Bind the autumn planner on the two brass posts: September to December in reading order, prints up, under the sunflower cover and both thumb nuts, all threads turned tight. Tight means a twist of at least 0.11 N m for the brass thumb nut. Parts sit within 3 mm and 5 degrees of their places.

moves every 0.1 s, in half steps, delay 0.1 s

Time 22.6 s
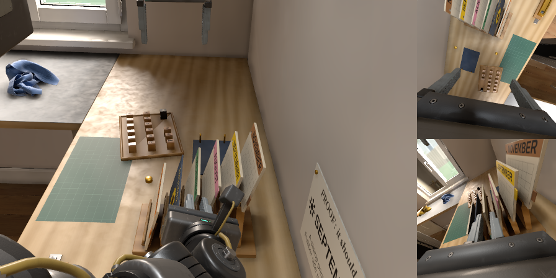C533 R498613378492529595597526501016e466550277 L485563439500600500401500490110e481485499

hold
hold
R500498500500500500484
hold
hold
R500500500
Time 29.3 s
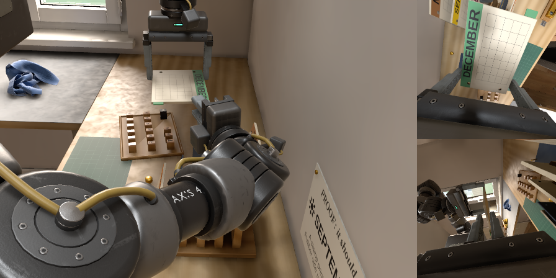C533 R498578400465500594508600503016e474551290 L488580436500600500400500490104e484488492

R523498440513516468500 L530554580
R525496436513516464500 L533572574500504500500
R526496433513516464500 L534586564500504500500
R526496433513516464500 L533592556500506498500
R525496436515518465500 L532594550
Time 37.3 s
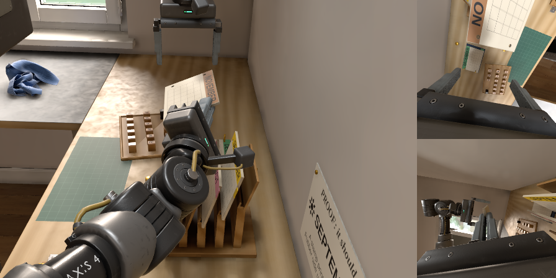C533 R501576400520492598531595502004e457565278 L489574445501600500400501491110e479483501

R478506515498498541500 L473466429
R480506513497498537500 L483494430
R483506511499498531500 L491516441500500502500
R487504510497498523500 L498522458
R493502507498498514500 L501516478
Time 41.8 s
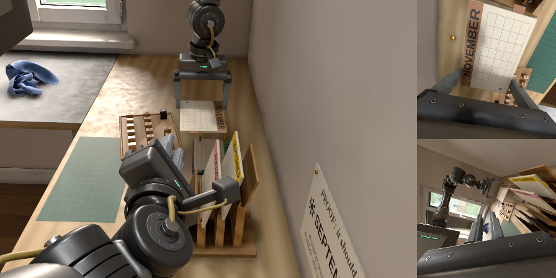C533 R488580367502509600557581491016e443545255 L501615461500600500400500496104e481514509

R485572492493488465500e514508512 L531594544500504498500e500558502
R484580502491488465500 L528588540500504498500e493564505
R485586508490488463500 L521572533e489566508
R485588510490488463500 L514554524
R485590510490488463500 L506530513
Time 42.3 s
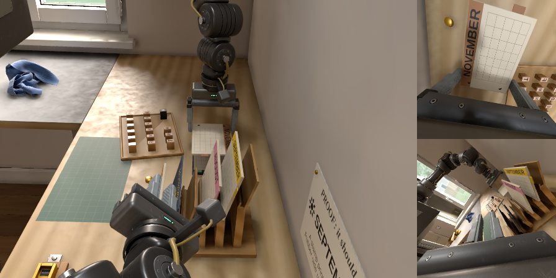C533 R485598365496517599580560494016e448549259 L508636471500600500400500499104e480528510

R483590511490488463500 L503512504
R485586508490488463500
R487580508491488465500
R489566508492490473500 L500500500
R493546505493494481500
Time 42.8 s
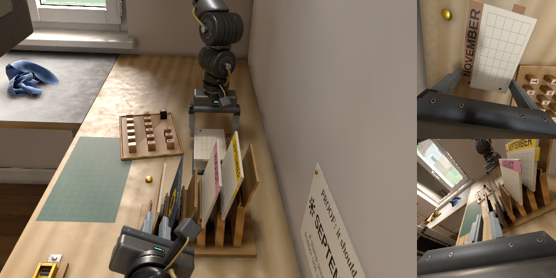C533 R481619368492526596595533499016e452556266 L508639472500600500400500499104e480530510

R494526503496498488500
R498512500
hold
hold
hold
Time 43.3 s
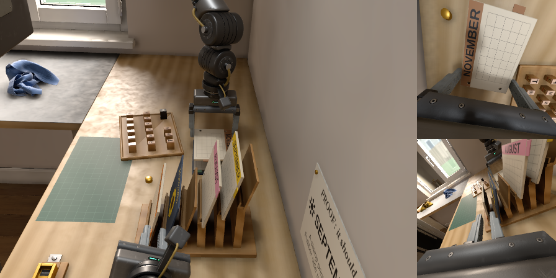C533 R481624368492528596597526500016e452557267 L508639472500600500400500499104e480530510

R500500502 L500500502
R501500506 L499500506
R499500508 L499502508
R500500512 L500504510
R498500512 L500504510500500502500
R500498514 L500502510
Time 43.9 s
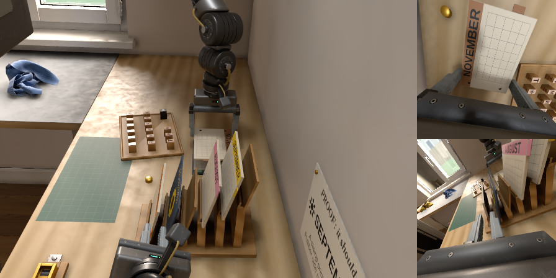C533 R481624370492528596597526500016e453558268 L508639474500600500400500499104e479530510

R500498512 L499502508
R500500512 L501506506
R500500512 L500510502
R500500512 L500510500
R500500512 L500510500
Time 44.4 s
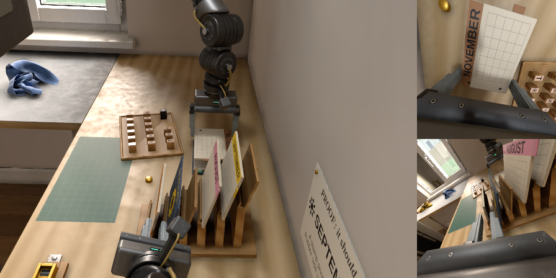C533 R481624373492528596597526500016e454559270 L508641475499600500400499499104e479531510

R500500512 L500510500
R500498514 L498512500
R500498514 L498512500
R498500514 L500512500
R498500512 L502510500
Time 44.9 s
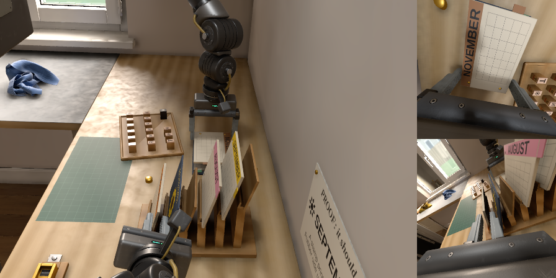C533 R481624377492528596597526500016e455560271 L508644475499600500400499499104e479533510

R500500510 L500510500
R500500510 L498512500
R499500508 L498514500
L500512500
L500508500
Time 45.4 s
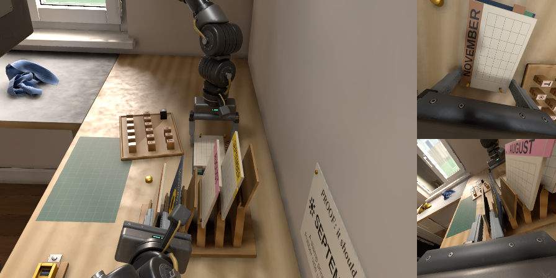C533 R481624379492528596597526500016e455560272 L508647475499600500400499499104e479535509

hold
hold
R500500500500500500484 L500500500500502500510
hold
hold
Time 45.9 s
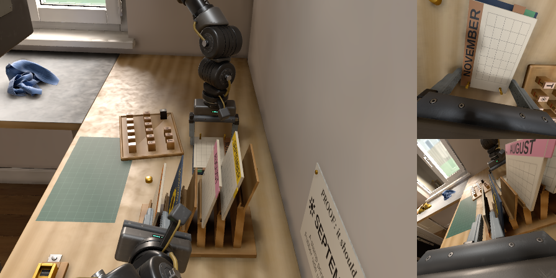C533 R481624379492528596597526500006e455560272 L508648475500600500400500499104e479536509

hold
L500498500
R504488499 L500492500
R508474499 L500480500
R512444500 L500462500
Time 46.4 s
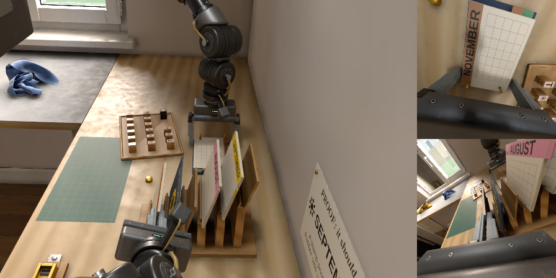C533 R481622379492529595596526500004e456559272 L508646475500600500400500500110e479535509

R514418500e511452478 L500444500
R512396502500500502500 L497426494e500446516
R510386502501498506500 L495412491500498500500e497438519
R509396507500498516500 L489406483e498436514
R510416513499498531500 L484408476e498438510
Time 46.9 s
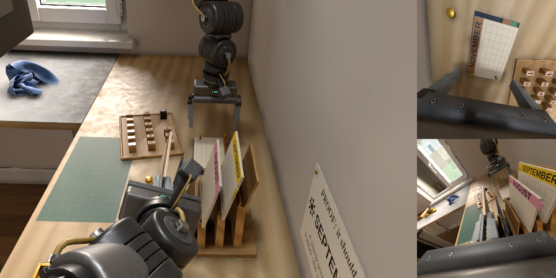C533 R484599379491528595595530500004e458546266 L508628474500600500400500499110e478522513

R509436519498498539500 L479412469500498502500
R509444521498496543500 L478412463
R509456521498496541500 L473418457500496502500
R509462523498496541500 L471420454
R510472525498498541500 L471420452500496500500
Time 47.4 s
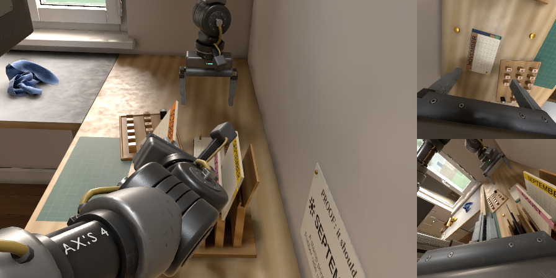C533 R486586384479525594580560502004e464542270 L502607465500600500400500496110e479510513

R512478528498498541500 L471420452
R515486530498498541500 L471422452500496500500e507444477
R515488532498498541500 L471422452e506432471
R515490532498498541500 L469422452500496502500e503420465
R515490532498498541500 L468420450e501422464
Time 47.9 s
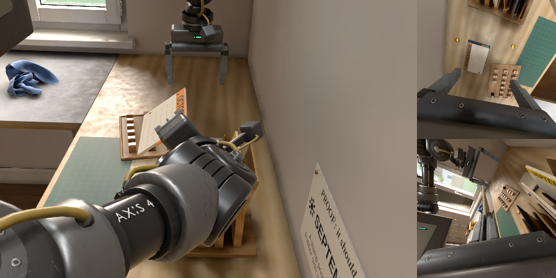C533 R490582391469518594554584502004e469545278 L494588453500600500400500494110e480495507

R515490530498498541500 L469422452500496502500e497430468
R515490532498498541500 L470422450
R517488532498498541500 L470430446500496500500
R517490532498498543500 L472440435
R515490530498498539500 L480470432
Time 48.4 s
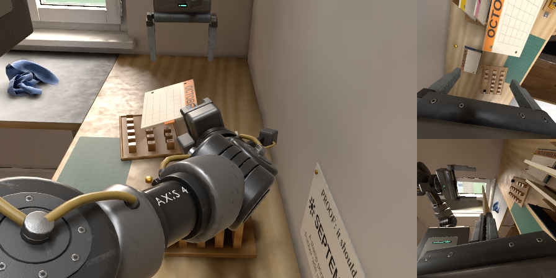C533 R494580399463508593522598501004e473550288 L487570441500600500400500491110e480480497

R514490528499498536500 L488500433498498502500
R511492521500500528500 L494520448
R510496515499500520500 L499520466
R503498510500500510500 L500512484
hold
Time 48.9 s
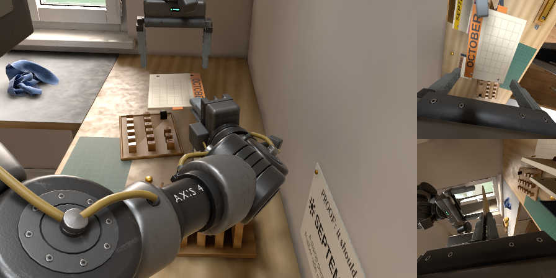C533 R497578404461500592500600500004e475554294 L485572429499600500401499490110e484481486

hold
R500498500500500500500
hold
L502504500
L502512500
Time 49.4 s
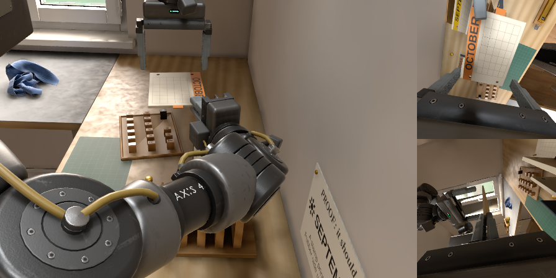C533 R497578404461500592500600500004e475554294 L485573429499600500401499490110e484482486

L502520500502500500500
L502524500e506510489
L500524498
L500520498
L500514500
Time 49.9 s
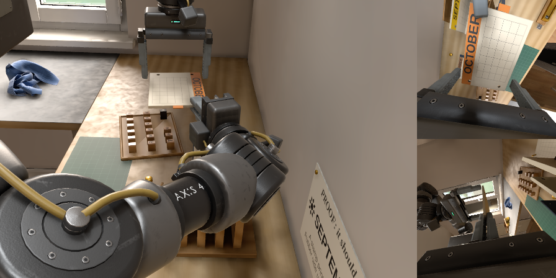C533 R496578404461500592500600500004e475554294 L486578429499600501401499490110e486485484

L500508502
hold
hold
L500500500500500500480
hold
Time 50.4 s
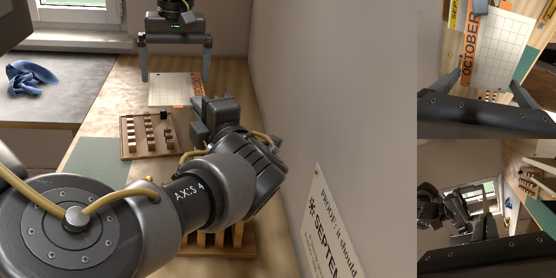C533 R496578404461500592500600500004e475554294 L486579429499600500401499490106e486485485

hold
hold
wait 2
R500500500500500500512
hold
hold
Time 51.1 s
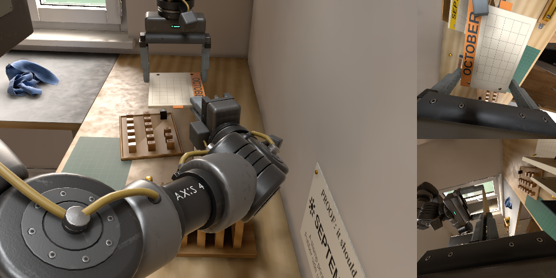C533 R497578404461500592500600500016e475554294 L486579429499600500401499490104e486485485

hold
R499500496500500498500 L501498504
R502500488501500494500 L502498516
R506500475502502486500 L509502535
R510500458503504477500 L517514560
R514498443503506469500 L523530575500502500500
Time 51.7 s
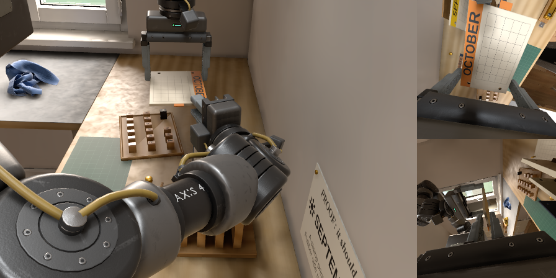C533 R497578401462502592506600501016e474552291 L487579433499600501401499490104e484487491

R516498431505506463500 L529552583
R519498426506506459500 L534570576500504498500
R519500424506506459500 L534586566500504498500e493560548
R519500426506506459500 L535592555500506498500e497560533
R517500427506506459500 L534596552500506500500
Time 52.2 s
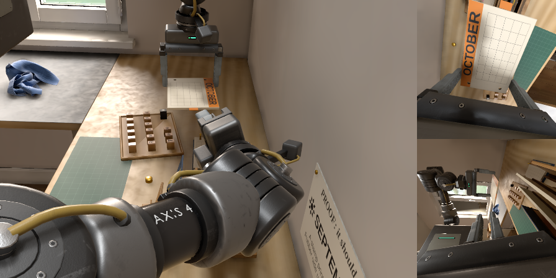C533 R501578384469509595537593503016e469544278 L495595451499600500400499493104e482499504

R519498426506506459500 L534598550500506500500
R518502431506506461500 L532598550
R521506438506506459500 L531596548500504498500
R521520452504506459500e487490480 L531598548500504498500e496560511
R524534470506506459500e491500491 L531596546500504498500
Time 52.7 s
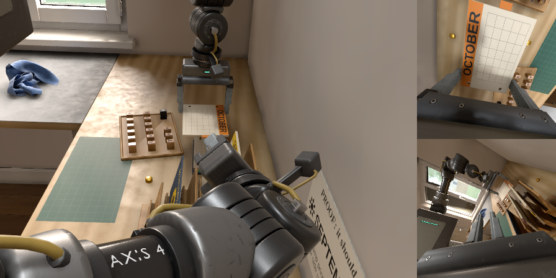C533 R506579367478514597567574504016e464539269 L503618463499600501400499497104e482516508

R525550488506508459500 L529590542500504498500e493566505
R527562502506508461500 L524578537e487570510
R528566512504506461500 L514556526e489552508
R525570517504506461500 L508536515e496528501
R524564515504506461500 L505514505
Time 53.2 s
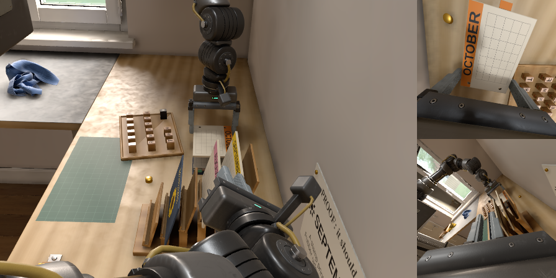C533 R513592366488516598588547503016e465545273 L508637472500600500400500499104e480529509

R520558511505506467500
R515540508504506475500
R509526507502504484500
hold
hold
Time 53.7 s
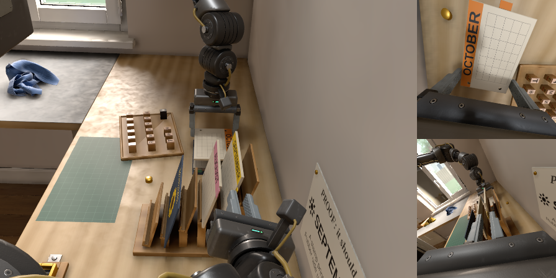C533 R516603368496514599597526500016e466552277 L509639473500600500400500499104e480529509

R500500500
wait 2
R501500504 L498500502
R501500508 L499502506
R502500512 L499504508
R502500512 L499504508
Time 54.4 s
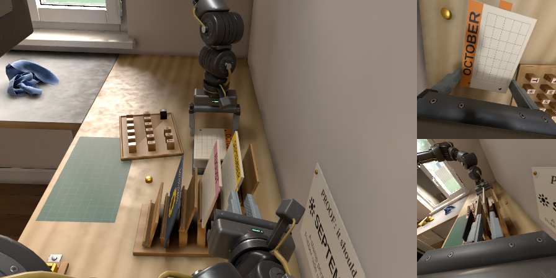C533 R517603369496515599597526500016e466552278 L508639473500600500400500499104e480529510

R500500514 L499504506
R500500514 L499504506
R500500514 L499504506
R502500512 L499504506
R502500512 L501506504
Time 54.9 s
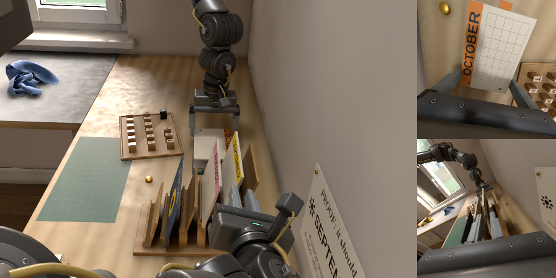C533 R517603373496515599597526500016e467552280 L508640475500600500400500499104e479530510

R500500512 L500508502
R500500512 L500510500
R500500512 L500510500
R502500514 L500510500
R502500514 L500508498
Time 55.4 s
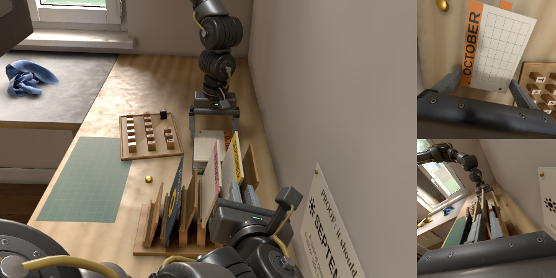C533 R517603376496515599597526500016e468553282 L508642475500600500400500499104e479532510

R502500514 L500508498
R500500512 L500510498
R500500512 L500512500
L500512500
R501500504 L500512500
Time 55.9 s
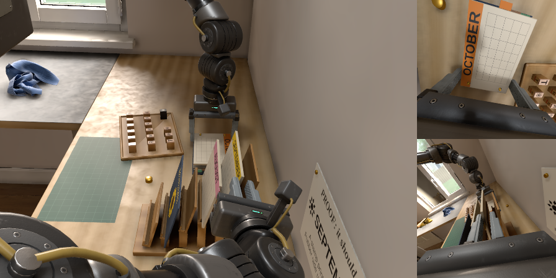C533 R518603379496515599597526500016e469554283 L508645475500600500400500499104e479534509

hold
hold
L500500500
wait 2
R496498501
R490496503
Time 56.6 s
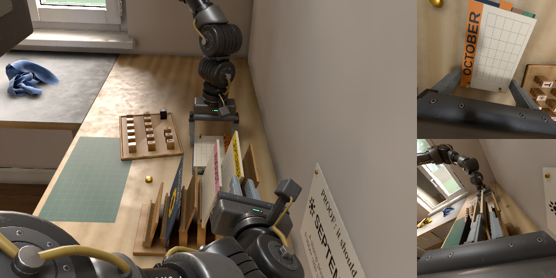C533 R518603379496515599597526500016e469554283 L508646475500600500400500499104e479535509

hold
hold
hold
R500500500500500500484 L500500500498500500510
hold
hold
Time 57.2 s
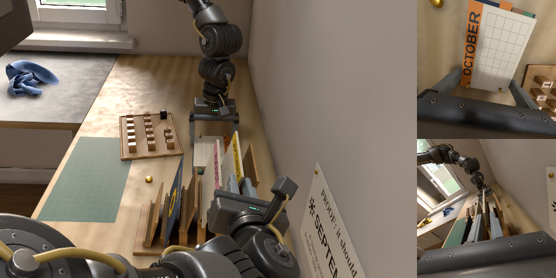C533 R517603379496515599597526500006e468553283 L508646475500600500400500499104e479535509

R500500500
R502492500 L500494500
R506480499 L500484500
R510454500 L500468500
R512426500 L498450500
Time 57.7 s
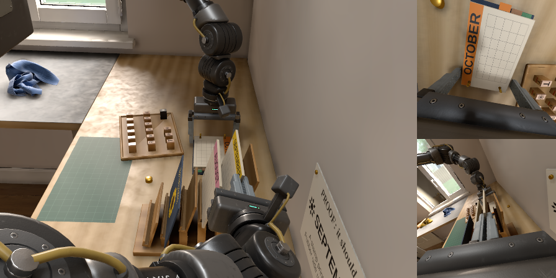C533 R517601379496515599596526500004e469551282 L508644475500600499400500499110e479533510

R511402504500500502500 L498432498
R505392507501500504500 L495416493e498442516
R489406520500498514500 L492408485500498500500e500436512
R467444537500498526500 L487408480
R453478552499498536500 L481412470500498502500
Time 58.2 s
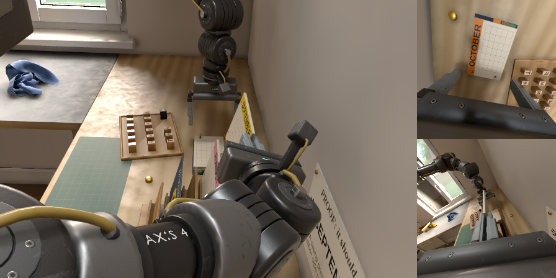C533 R518579382495515599595532500004e470540277 L507626473500600500400500498110e478520514

R449496554498498541500 L479416465500498502500
R455500547498496543500 L476418459
R461502538498496543500 L471420456500496500500
R470502529498498541500 L471420452e507446481
R477500522498498541500 L468422450500496502500
